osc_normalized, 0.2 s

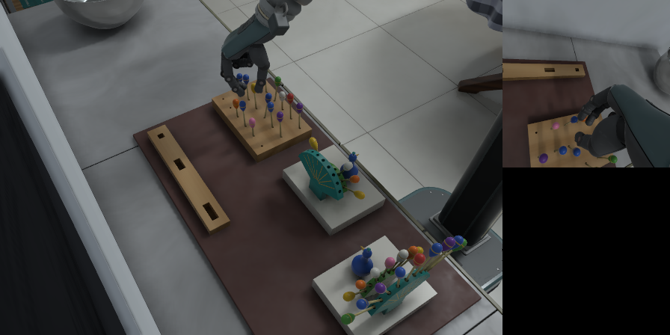R 570 -250 1004, -6 18 -98, 75 -64 -17, 16, tips 15 31 125, 24 63 126, 6 63 125, -10 40 66, -21 39 59. Base. Camera 905 301 1585, -32 -52 -79, -85 53 0

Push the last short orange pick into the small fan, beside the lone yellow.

[0.032, -0.061, -0.039, -0.114, -0.052, 0.138, 0.67, 0.000, 0.000, 0.000, 0.000, 0.000, 0.000, 0.000, 0.000, 0.000, 0.000, 0.000, 0.000, 0.000, 0.000, 0.000, 0.000, 0.000, 0.000]
